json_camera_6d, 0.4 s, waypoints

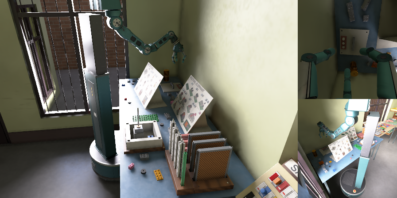R 270 -352 1883, 5 90 44, -94 -11 34, 74, tips 0 -45 153, 39 23 153, -39 23 153. Base. Camera 1565, -1 -90 -44
{"arm": {"position": [0.270, -0.352, 1.883], "rotation": [-0.349, 0.430, -0.833, -0.936, -0.109, 0.336], "gripper": 0.074, "thumb": [0.000, -0.045, 0.153], "index": [0.039, 0.023, 0.153], "middle": [-0.039, 0.023, 0.153]}, "base": [0.000, 0.000, 0.000]}

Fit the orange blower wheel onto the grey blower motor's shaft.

{"arm": {"position": [0.230, -0.413, 2.021], "rotation": [0.146, 0.439, -0.887, -0.989, 0.084, -0.122], "gripper": 0.074, "thumb": [0.000, -0.045, 0.153], "index": [0.039, 0.022, 0.153], "middle": [-0.039, 0.022, 0.153]}, "base": [0.000, 0.000, 0.001]}
